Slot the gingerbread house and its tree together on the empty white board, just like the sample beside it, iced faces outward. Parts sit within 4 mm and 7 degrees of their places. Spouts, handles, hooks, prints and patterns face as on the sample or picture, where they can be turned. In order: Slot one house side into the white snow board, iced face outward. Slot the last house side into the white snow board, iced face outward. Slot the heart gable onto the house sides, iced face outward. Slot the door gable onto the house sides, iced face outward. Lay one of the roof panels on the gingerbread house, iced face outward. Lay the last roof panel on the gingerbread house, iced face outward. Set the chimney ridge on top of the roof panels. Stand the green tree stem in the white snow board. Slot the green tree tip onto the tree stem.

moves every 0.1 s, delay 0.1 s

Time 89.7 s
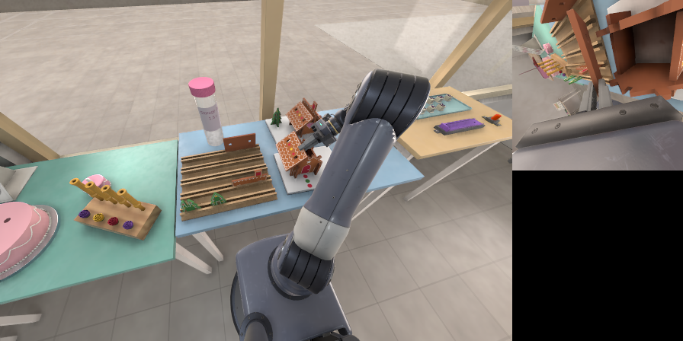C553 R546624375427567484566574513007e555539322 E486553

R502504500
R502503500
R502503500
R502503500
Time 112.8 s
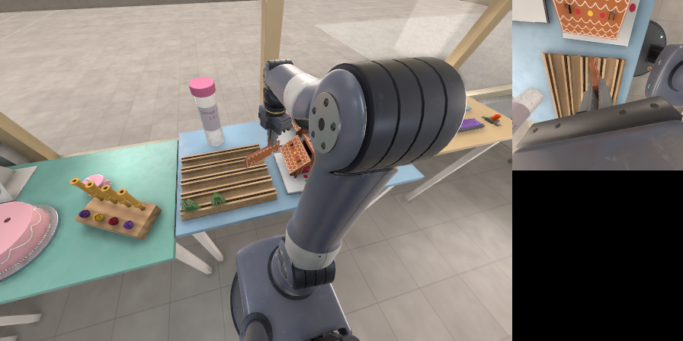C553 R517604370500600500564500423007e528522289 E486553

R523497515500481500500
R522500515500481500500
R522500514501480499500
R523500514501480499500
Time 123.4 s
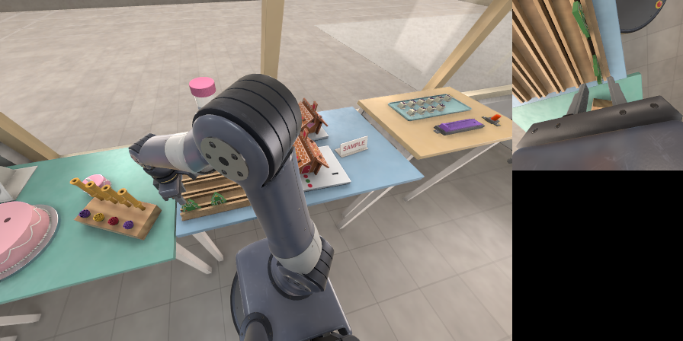C553 R436633326500600500525500403028e499528291 E486553

R502506500
R502512499
R502518499
R501523500
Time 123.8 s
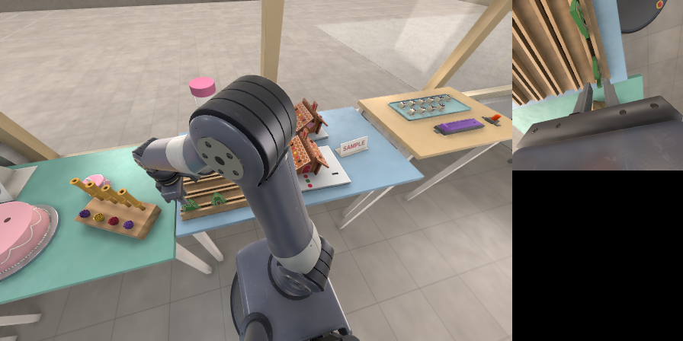C553 R436639326501600500525500403022e497529292 E486553

R501526500
R501525500
R501522500
R501514500
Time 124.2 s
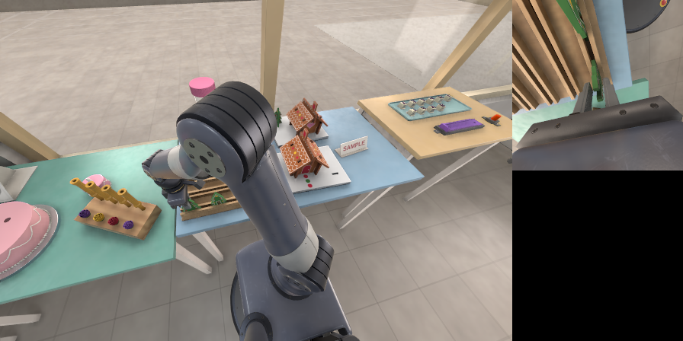C553 R437649326501600500525500403022e491533295 E486553

R501507500
hold
hold
R501499500500500501484
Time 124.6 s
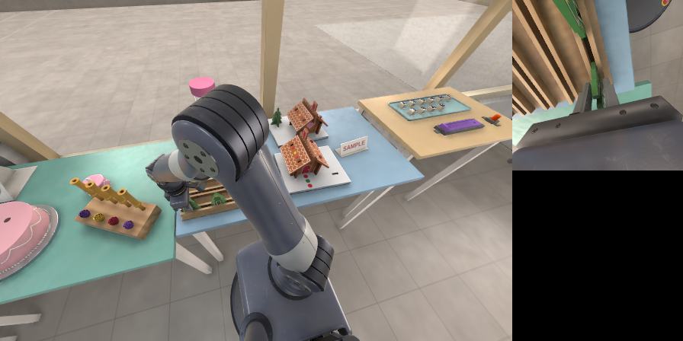C553 R437651326501600500525500403022e490533296 E486553

hold
hold
hold
hold
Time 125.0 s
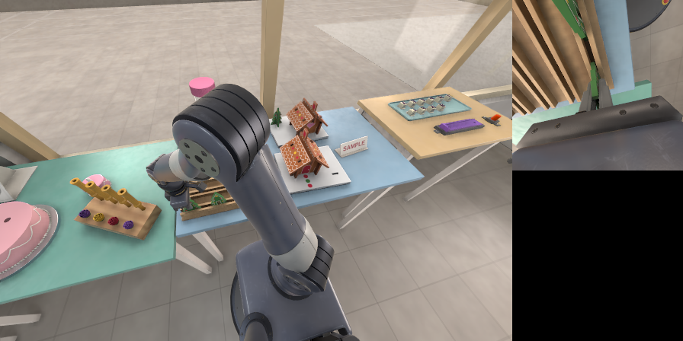C553 R437651326500600500525500403008e490533296 E486553

hold
R501493500500500500497
R501485500
R502473499
R505462500
R513456503
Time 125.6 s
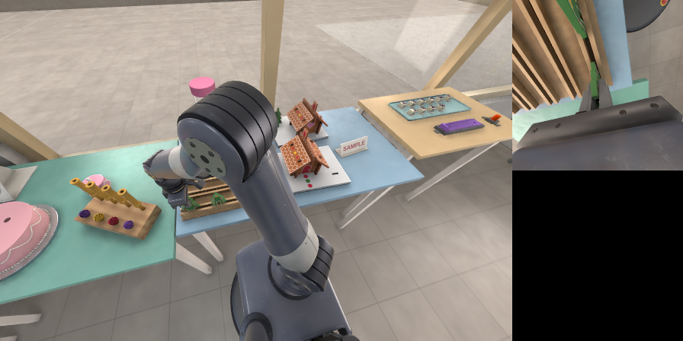C553 R437642326500600500525500403008e496530293 E486553

R522455506
R531458508
R538461510
R542462512
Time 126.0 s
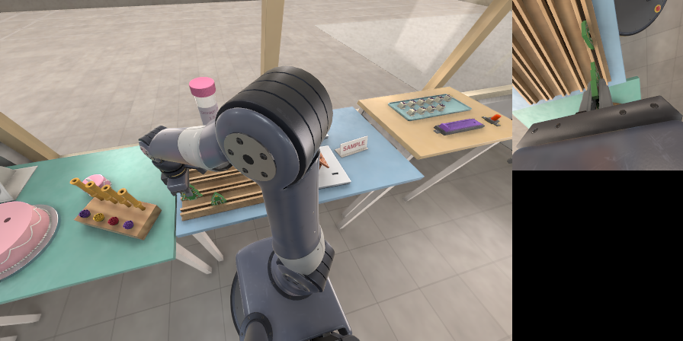C553 R447624329499600500525500403008e512524287 E486553

R544464512
R545467512
R546471513500501499500
R550481515
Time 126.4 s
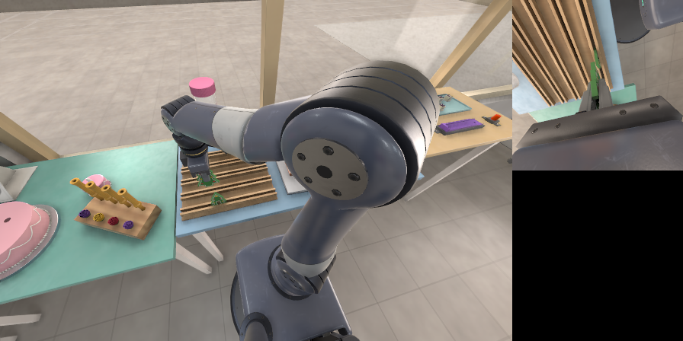C553 R465609334499600500524500403008e526521279 E486553

R553492515
R555498516
R556500516
R556500517
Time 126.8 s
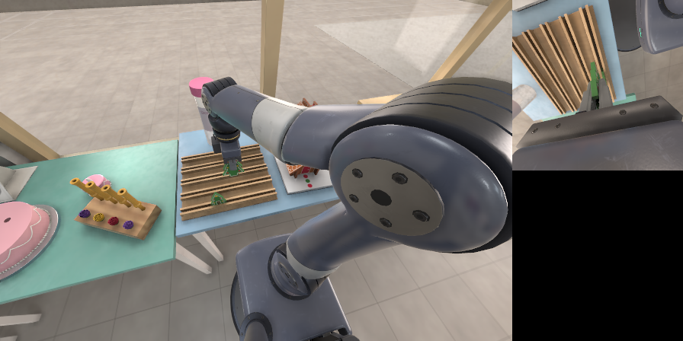C553 R491605342499600500524500403008e532521272 E486553

R555500517500501499500
R555501516
R556501516
R556501517
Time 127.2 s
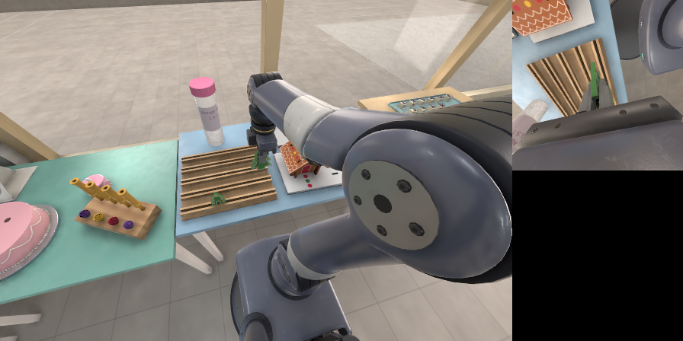C553 R514605348500600499523499403008e531521270 E486553

R555501517501501500500
R555501517
R555500517
R555500517
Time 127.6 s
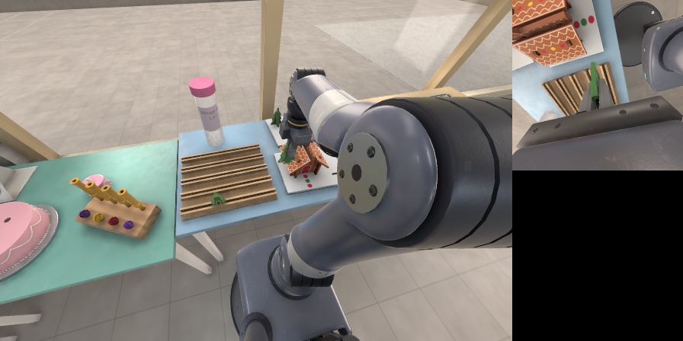C553 R535605354499600500522500402008e530521275 E486553

R556501517
R557503517
R555505517500501499500
R553512516
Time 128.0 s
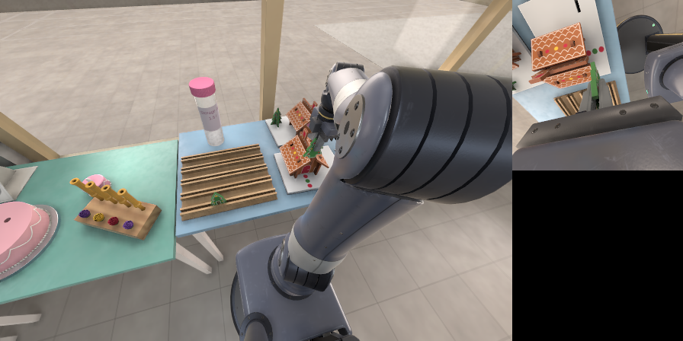C553 R558605361499600500522500402008e535522286 E486553

R551520516
R549527515
R546532514
R543535513
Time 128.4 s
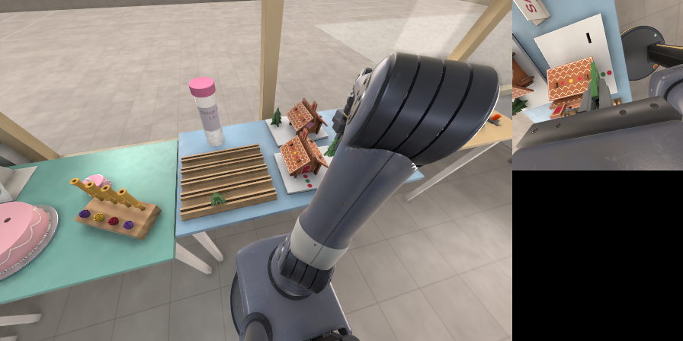C553 R582616368499600499521500402008e544525299 E486553

R538538511500501499500
R526539508
R513539505
R505538502
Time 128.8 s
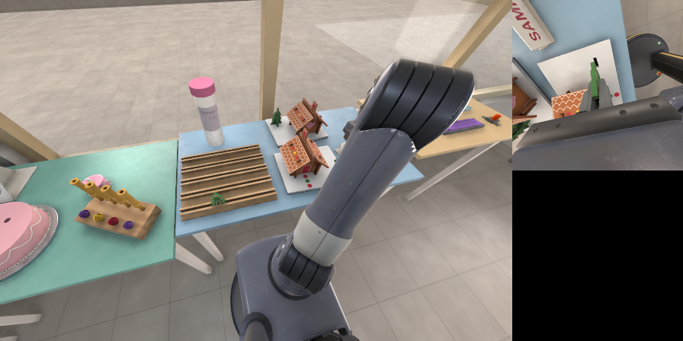C553 R593630371499600499520499402008e554532310 E486553

R501535500
R500526499
R499516500
R499507500
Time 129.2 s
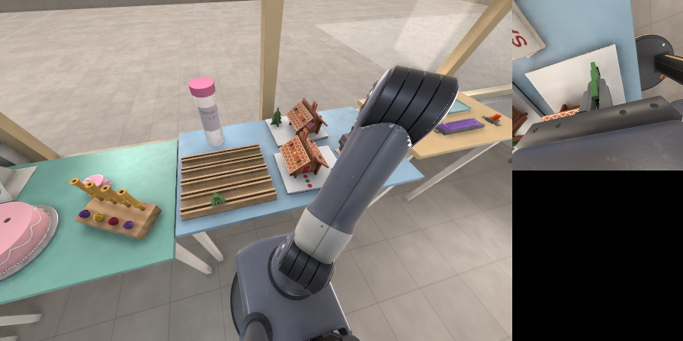C553 R594644371499600499520499402008e557535315 E486553

hold
hold
hold
R500500499
R500501499
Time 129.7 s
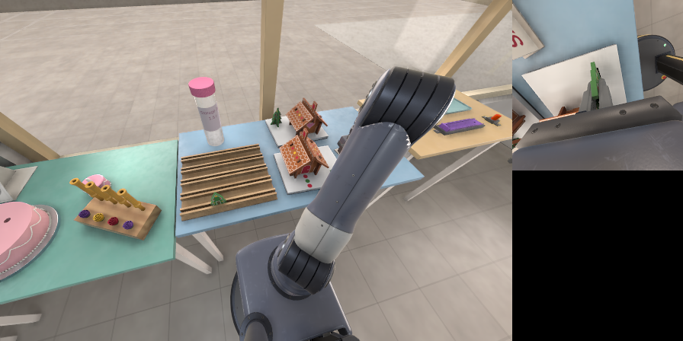C553 R593645371499600499520500402008e557535315 E486553

R500503499
R499504500
R499504500501500499500
R500505500
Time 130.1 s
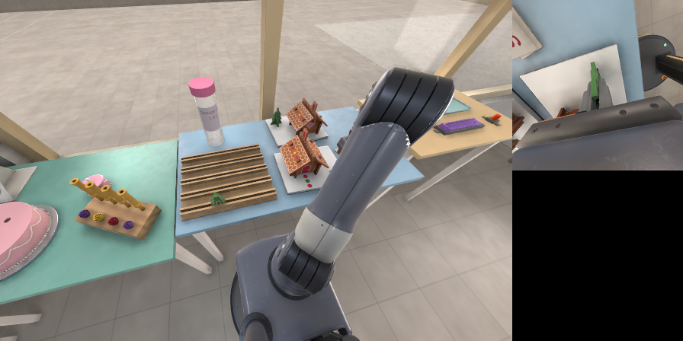C553 R593647372500600500520500402008e557535315 E486553

R500505499
R500505499
R500505499
R500505499
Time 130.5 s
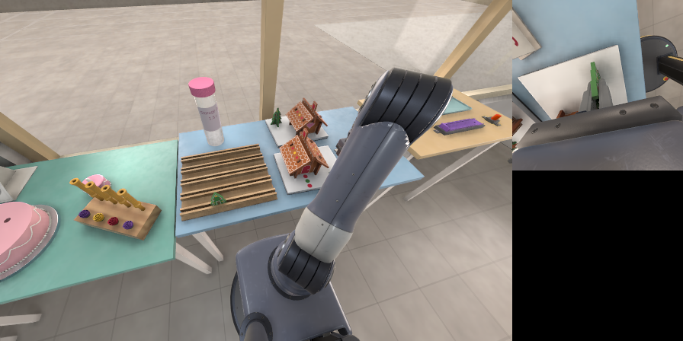C553 R593649371500600500520500402008e558536316 E486553

R499505500
R500506500
R500507500
R500504499500500500519
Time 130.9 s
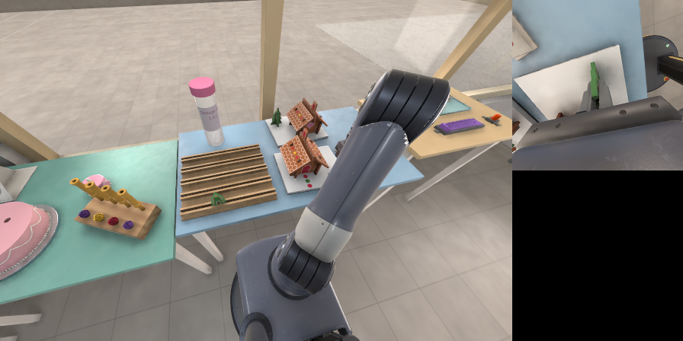C553 R593651371500600500520500402008e558537317 E486553

hold
hold
R500499500
hold
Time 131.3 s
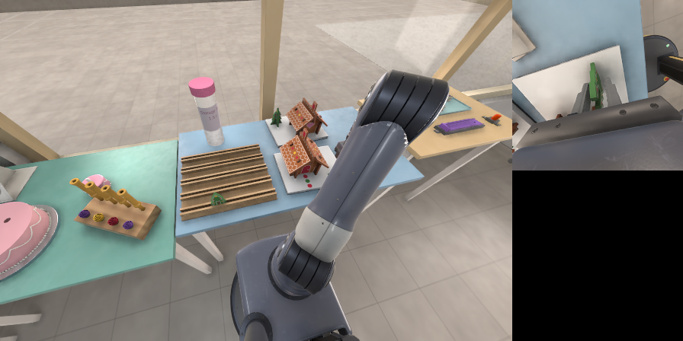C553 R593652371500600500520500402027e559537318 E486553

hold
hold
hold
hold
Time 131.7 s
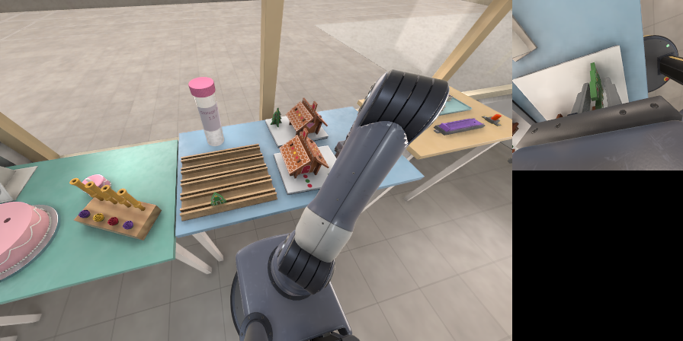C553 R593652371500600500520500402027e558537318 E486553

hold
R499500499
R498500499
hold
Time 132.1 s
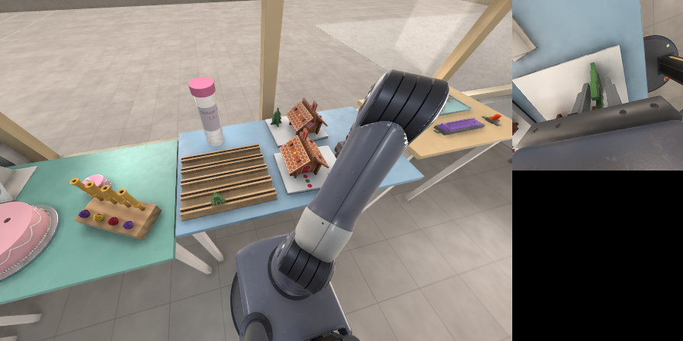C553 R593652371500600500520500402027e558537318 E486553

hold
hold
hold
hold
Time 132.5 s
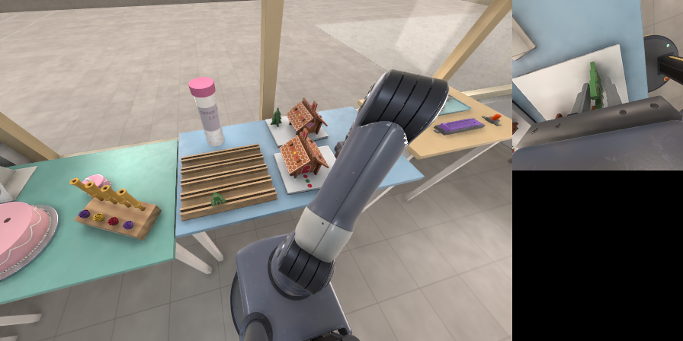C553 R593652371500600500520500402027e558537318 E486553

hold
R500493499500500500511
R500485499
R500473500
R499463500
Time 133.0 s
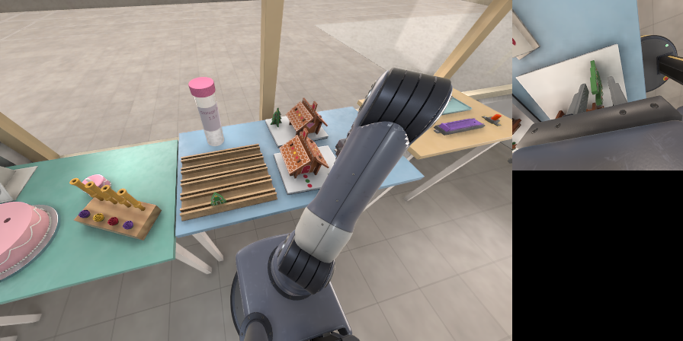C553 R593646371500600500520500402038e557535315 E486553

R496456498
R491455496
R481454494
R470457491500499500500
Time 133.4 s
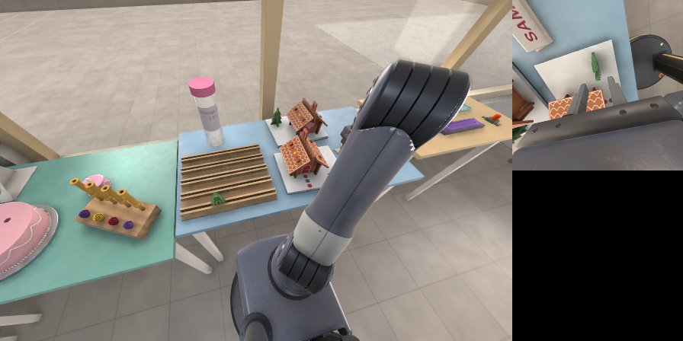C553 R589627370500600500520500402038e549529306 E486553

R461464488
R455473486
R450484485
R447494484
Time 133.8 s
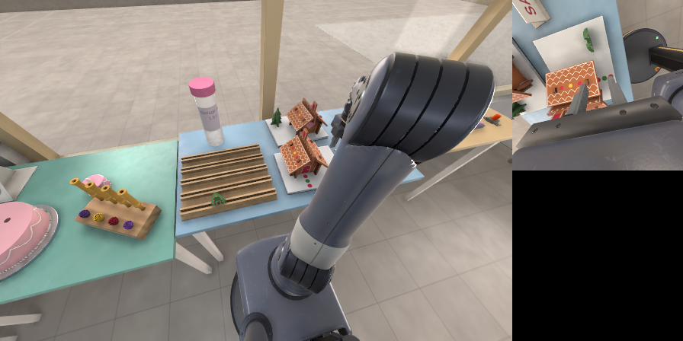C553 R570614365501600500521500402038e538523293 E486553

R446499483500499501500
R446500483
R445500483
R445500484
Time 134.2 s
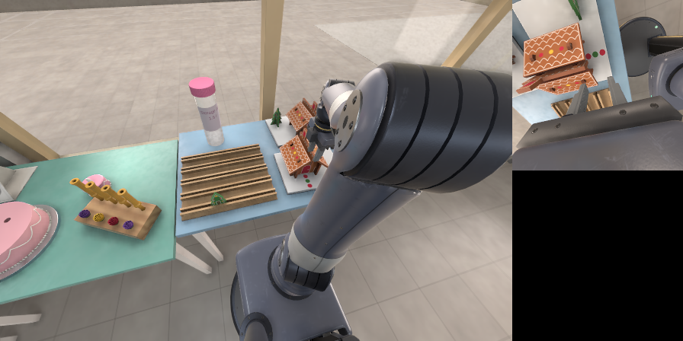C553 R547614358501600501522500402038e532521281 E486553

R446500484
R446501484499499501500
R446501484
R445500484
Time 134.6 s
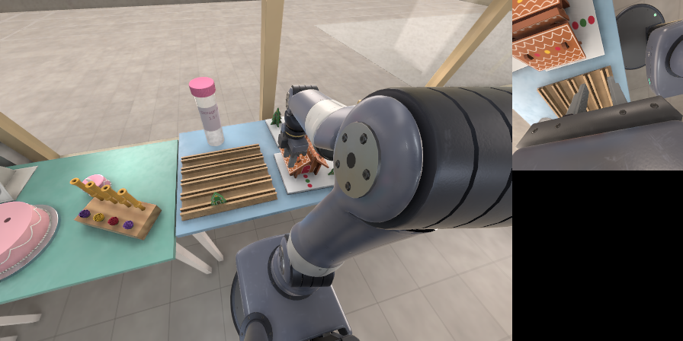C553 R520614350501600500523500403038e530521274 E486553

R446500485
R446501485
R446500484500499501500
R446500484
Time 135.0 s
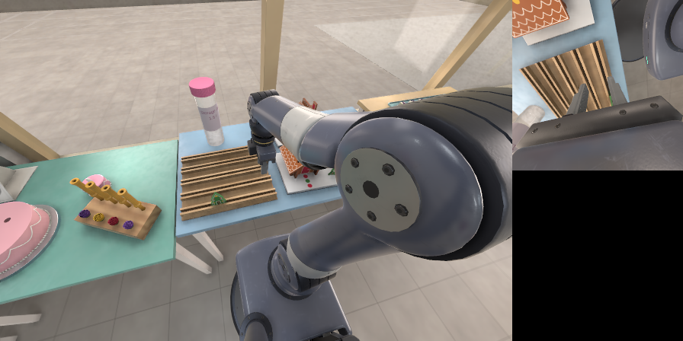C553 R497614343501600500524500403038e531521273 E486553

R446501484
R445502485
R446508486
R450515486499499501500
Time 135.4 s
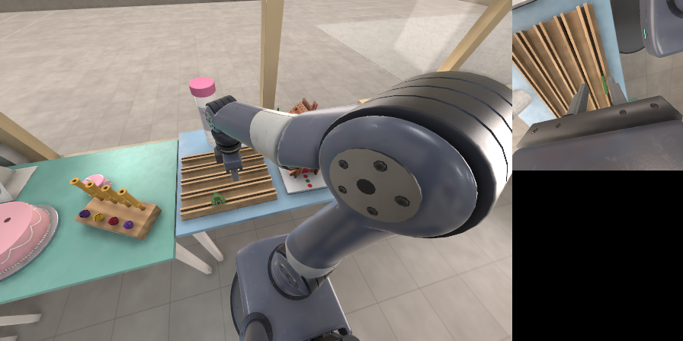C553 R477615337501600501524500403038e527521278 E486553

R458525488
R469530492
R482527496
R492519499
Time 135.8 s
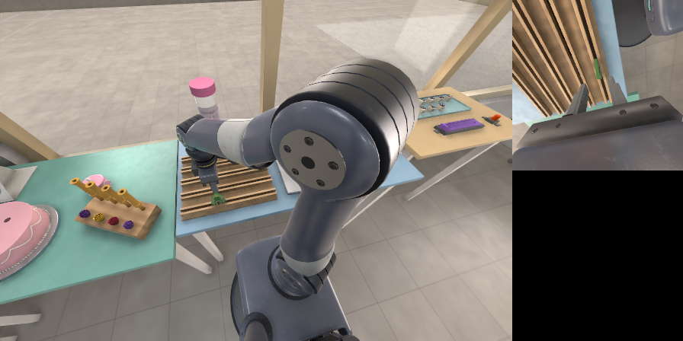C553 R463626333501600500525500403038e517522285 E486553

R499510500
R501504500
hold
hold
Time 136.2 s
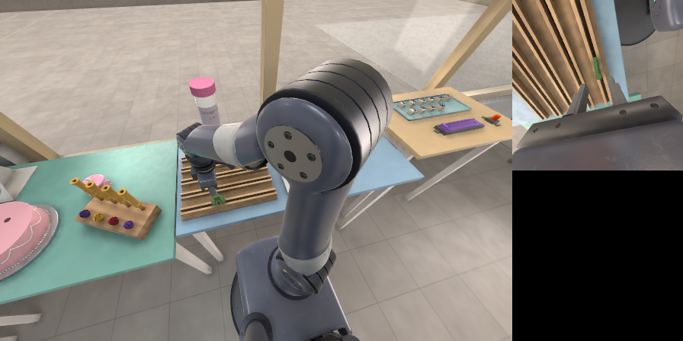C553 R463629333500600500525500403038e516523287 E486553

hold
hold
hold
R502499500
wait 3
R501503499501500500484
R501506499
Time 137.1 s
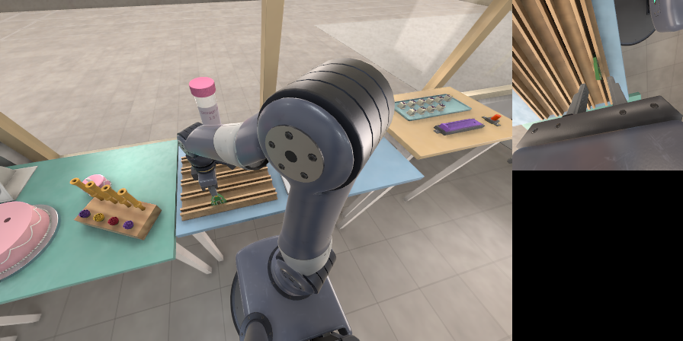C553 R463630333500600500525500403036e516523286 E486553

R501512499
R500517500
R500519500
R501519500
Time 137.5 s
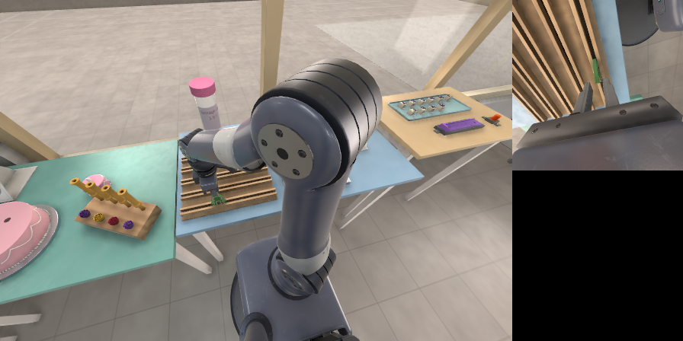C553 R463636332500600500525500403022e512524289 E486553

R501514500500500500500
R501507500
R501502500
hold
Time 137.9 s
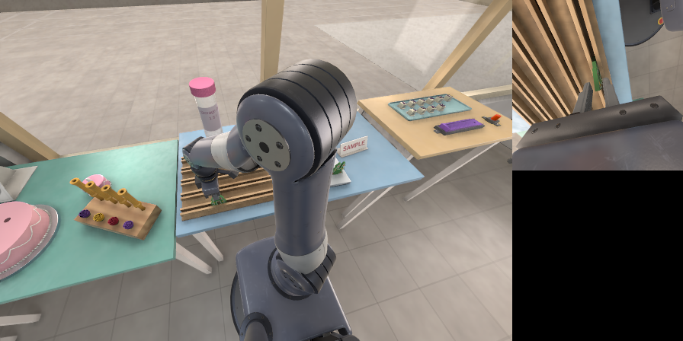C553 R463640332501600500525500403022e510525291 E486553

hold
R501499500500500500485
hold
hold
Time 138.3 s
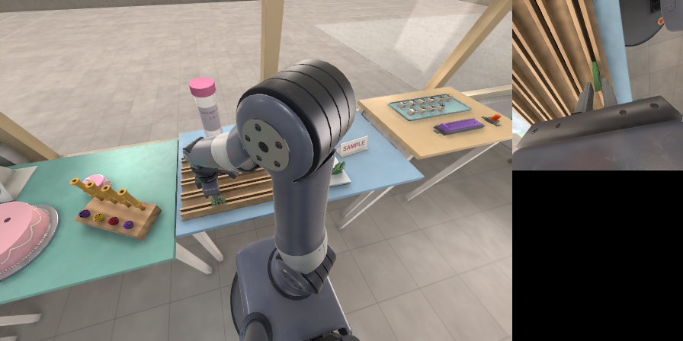C553 R463640333501600500525500403009e510525291 E486553

hold
R501500499500500500497
hold
hold
hold
